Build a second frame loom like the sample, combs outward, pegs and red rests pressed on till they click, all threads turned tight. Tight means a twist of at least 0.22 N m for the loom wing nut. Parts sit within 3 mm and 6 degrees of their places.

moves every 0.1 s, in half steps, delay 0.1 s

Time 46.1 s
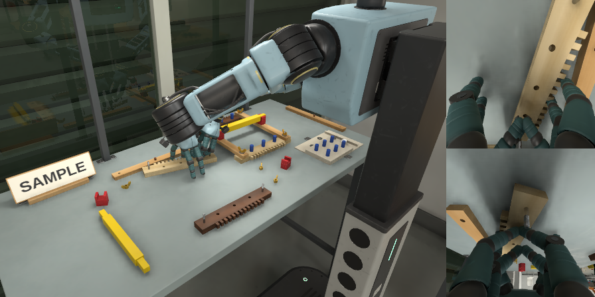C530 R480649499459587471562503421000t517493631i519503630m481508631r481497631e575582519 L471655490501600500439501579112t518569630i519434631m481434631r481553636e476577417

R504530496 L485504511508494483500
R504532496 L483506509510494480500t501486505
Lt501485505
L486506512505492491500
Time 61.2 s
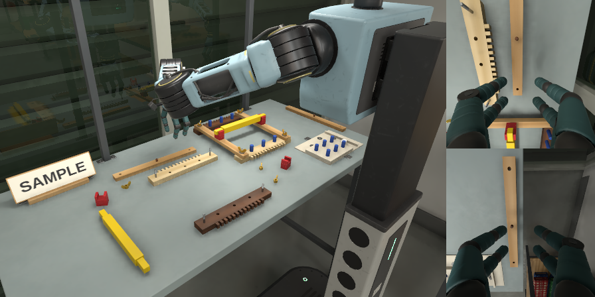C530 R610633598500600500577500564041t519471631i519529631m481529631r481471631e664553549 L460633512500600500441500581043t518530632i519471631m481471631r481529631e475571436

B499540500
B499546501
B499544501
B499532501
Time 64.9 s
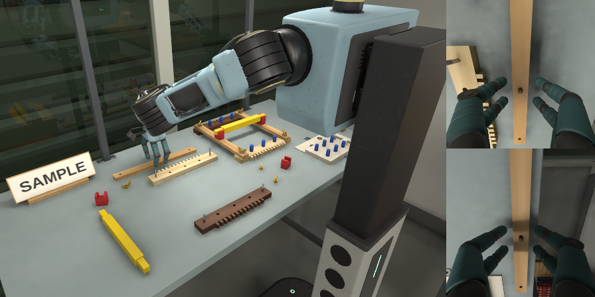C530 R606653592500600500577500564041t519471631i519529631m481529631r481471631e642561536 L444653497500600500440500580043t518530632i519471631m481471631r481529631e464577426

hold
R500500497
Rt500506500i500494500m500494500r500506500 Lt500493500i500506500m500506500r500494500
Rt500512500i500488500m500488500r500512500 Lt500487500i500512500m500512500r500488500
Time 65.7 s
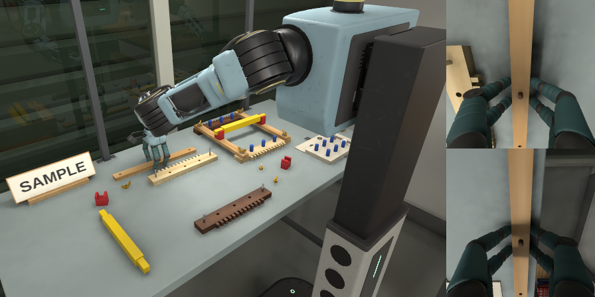C530 R607656592500600500577500564024t519481631i519520631m481520631r481480631e642562536 L443656497500600500440500580025t518520631i519479631m481479631r481520631e465578427

Lt500472486i500541474m500541474r500459474
Rt500525488i500461476m500462476r500538477 Li500542473m500541473
Rt500525487i500461475m500461475r500538476 Lm500542473r500459473
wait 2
R500480497t500526487i500460474m500460474r500539475 L500484497
R500460497 L500466497
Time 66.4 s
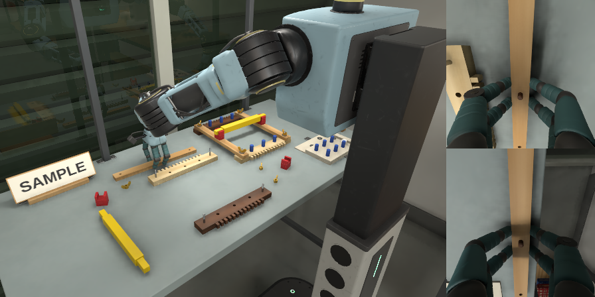C530 R607656592500600500577500564021t519482630i519519630m481519630r481482630e641562536 L444656497500600500440500580021t518518630i519481630m481481630r481518630e465578427

R500426497501500501500 L500438497
R501404496 L501420493500504500500
R497392492 L508418480500516500500
R488398481 L517430461500532500500
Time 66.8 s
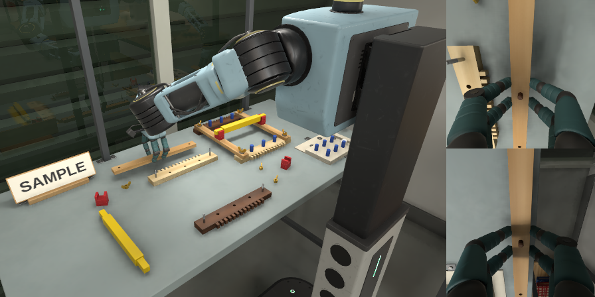C530 R607644592500600501577500564021t519482630i519519630m481519630r481482630e647555534 L444646497500600500441500581021t518518630i519481630m481481630r481518630e461574423

R464426456 L531456428499560499500
R440456429 L544478399499584499500
R415480398 L554494373499604499500
R401492377 L562498359500612497500
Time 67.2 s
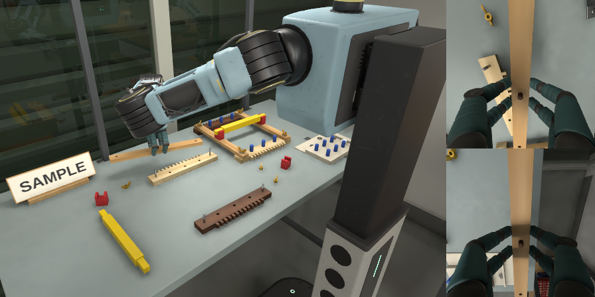C530 R602633587500600501577500564021t519482630i519519630m481519630r481482630e650551533 L448639488499600500466500594021t518518630i519481630m481481630r481518630e457572412

R391498365 L567500353500616497500
R388498362 L567502353497618497500
R386498363 L563506360497614497500
R386500363499502501500e449540526 L558510374497606497500
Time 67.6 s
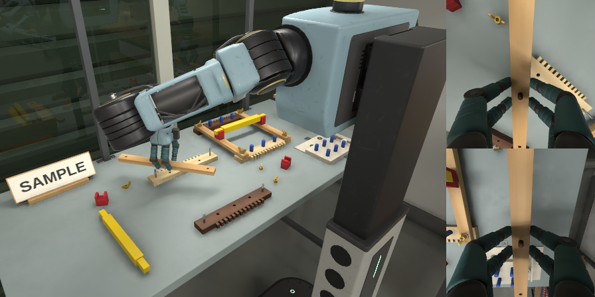C530 R584632565500600501577499564021t519482630i519519630m481519630r481482630e649552533 L459638464499600501531499595021t518518630i519481630m481481630r481518630e455566389

R386500363 L545518403499584499500
R385498365499502501500 L532522432499558499500
R385498365 L518520462499532499500
R387498366499502501500 L508510483
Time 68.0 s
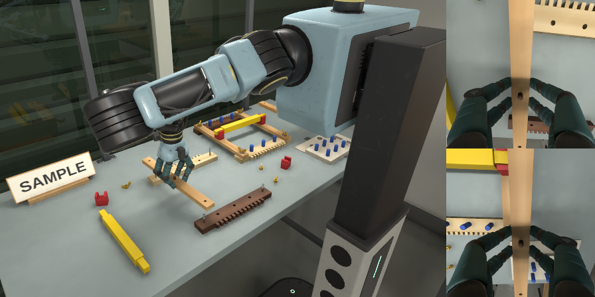C530 R565632542500600501578499563021t519482630i519519630m481519630r481482630e639560538 L467641446499600500575500566021t518518630i519481630m481481630r481518630e457559375

R388500365
R389498363
R389498363
R389498363499502501500
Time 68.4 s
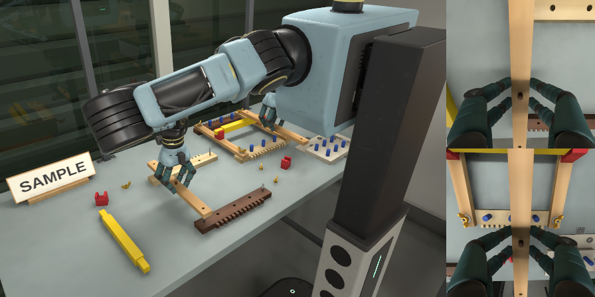C530 R543632516500600501578499562021t519482630i519519630m481519630r481482630e612575539 L468642444500600500579500562021t518518630i519481630m481481630r481518630e458558374

R389498363
R391498365
R395500372
R406506384
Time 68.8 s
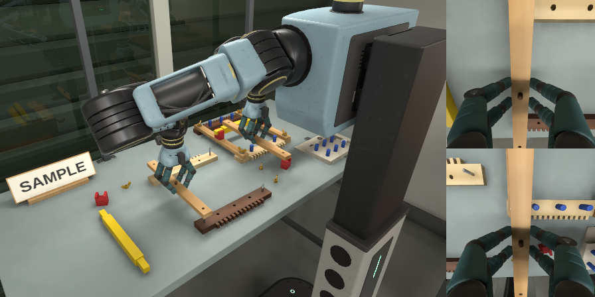C530 R526632496501600501579499562021t519482630i519519630m481519630r481482630e592581533 L468642444500600500579500562021t518518630i519481630m481481630r481518630e458558374

R428526413
R454544441
R478552471
R494546489
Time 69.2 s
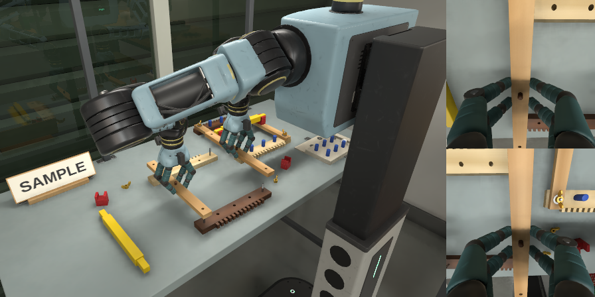C530 R512636479501600501579499562021t519482630i519519630m481519630r481482630e575584522 L467642444500600500579500562021t518518630i519481630m481481630r481518630e458558374

R501530499
R504516501
hold
hold
